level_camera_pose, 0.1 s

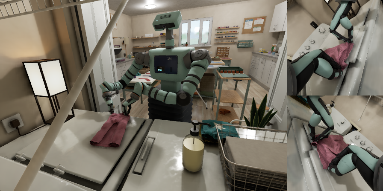R -240 438 858, 14 98 -17, 19 -19 -96, 0, tips 13 26 104, 17 31 101, 4 31 102. L -141 440 834, -12 99 -9, 77 16 62, 0, tips 14 -26 105, 18 -38 104, 4 -39 104. Base. Camera 470, -2 35 94, 100 6 0
R440610465514598483519481404000t500500500i500500500m500500500 L465610458488599491577516562000t500500500i500500500m500500500 B500500500

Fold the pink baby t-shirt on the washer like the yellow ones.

R440609465514598483519480404000t501517495i499496498 L465610458487599490577516561000t500487497i499506497m499503499
